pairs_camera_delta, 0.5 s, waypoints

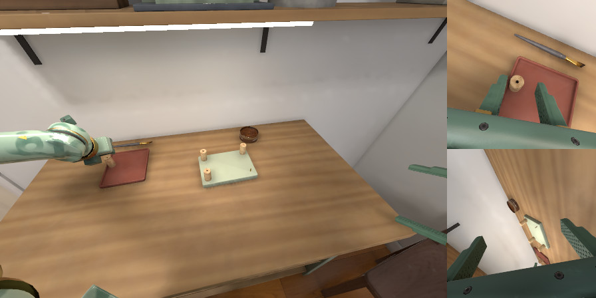R 399 99 356, -42 -19 89, -3 98 20, 110. L -418 15 585, -26 14 95, 92 -26 29, 42. Base. Head 19 43. Camera 496, 0 -73 -68

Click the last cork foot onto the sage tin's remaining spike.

R: position x=+0 y=+0 z=+0 | L: position x=-12 y=+29 z=+47 rotation rx=+0.0 ry=-0.4 rz=-0.2
